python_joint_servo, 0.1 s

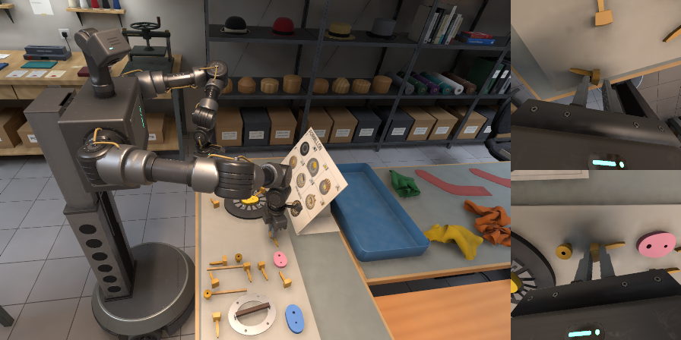R joints 96 26 -124 77 -61 12 -46, 599 -282 42, 0 0 -100, 16 -99 0, 14. L joints 99 9 -118 128 -63 -8 -10, 363 103 65, 0 0 -100, -56 -83 0, 24. Torso joints 746. Base. Camera 328 -964 904, 20 77 -61, 98 -20 7
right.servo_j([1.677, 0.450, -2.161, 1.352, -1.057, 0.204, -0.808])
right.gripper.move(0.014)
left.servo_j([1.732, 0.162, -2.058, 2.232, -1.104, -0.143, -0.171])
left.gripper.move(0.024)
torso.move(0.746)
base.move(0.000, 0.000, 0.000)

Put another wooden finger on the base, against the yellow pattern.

right.servo_j([1.729, 0.460, -2.142, 1.390, -1.101, 0.224, -0.788])
right.gripper.move(0.008)
left.servo_j([1.732, 0.163, -2.058, 2.234, -1.104, -0.144, -0.170])
